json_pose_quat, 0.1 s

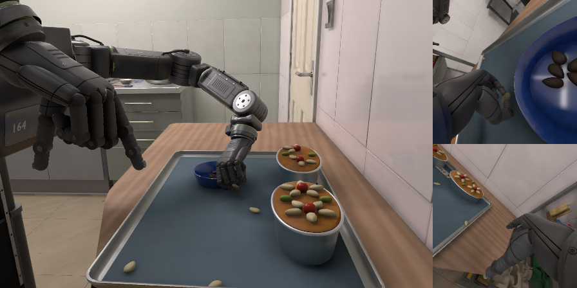R 419 -309 1165, 0 0 -100, 99 13 0, 61, tips 12 -11 103, 13 89 104, 5 36 62, -8 33 55, -18 33 50. L 499 130 948, 22 -14 -97, 55 84 0, 5, tips 14 -26 90, 15 -49 91, 6 -37 59, -8 -34 53, -17 -33 48. Base. Camera 607 -600 1273, -19 94 -28, 98 19 -2
{"right": {"position": [0.419, -0.309, 1.165], "rotation": [0.000, -0.661, -0.751, -0.001], "gripper": 0.061, "thumb": [0.012, -0.011, 0.103], "index": [0.013, 0.089, 0.104], "middle": [0.005, 0.036, 0.062], "ring": [-0.008, 0.033, 0.055], "little": [-0.018, 0.033, 0.050]}, "left": {"position": [0.499, 0.130, 0.948], "rotation": [0.124, 0.284, 0.950, -0.035], "gripper": 0.005, "thumb": [0.014, -0.026, 0.090], "index": [0.015, -0.049, 0.091], "middle": [0.006, -0.037, 0.059], "ring": [-0.008, -0.034, 0.053], "little": [-0.017, -0.033, 0.048]}, "base": [0.000, 0.000, 0.000]}

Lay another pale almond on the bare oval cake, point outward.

{"right": {"position": [0.418, -0.309, 1.166], "thumb": [0.012, -0.010, 0.104], "little": [-0.018, 0.033, 0.049]}, "left": {"position": [0.526, 0.159, 0.982], "rotation": [0.126, 0.212, 0.969, -0.026], "gripper": 0.001, "thumb": [0.015, -0.028, 0.089], "index": [0.015, -0.047, 0.090], "middle": [0.006, -0.037, 0.057], "ring": [-0.008, -0.034, 0.051], "little": [-0.017, -0.033, 0.047]}}
